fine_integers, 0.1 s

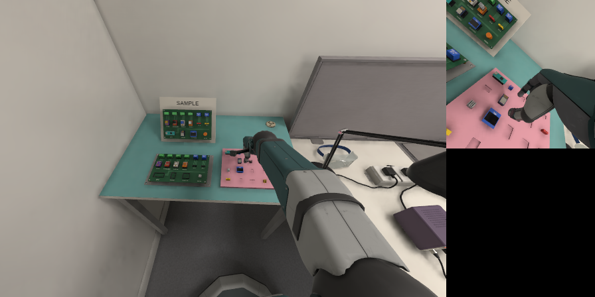R 94 653 70, -5 1 -100, 15 99 0, 20, tips 15 23 124, 15 71 125, 6 43 74. Base. Head 83 49. Camera -50 249 606, 7 65 -76, 99 -11 0
9353,65299,6954,-2265,-30809,-110,1951,1531,2266,12440,1509,7092,12502,607,4341,7377,0,0,0,14562,8612

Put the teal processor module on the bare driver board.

6548,68584,6830,-2238,-30465,-259,1539,1531,2466,12440,1505,6828,12502,576,4358,7354,0,0,0,14578,8615
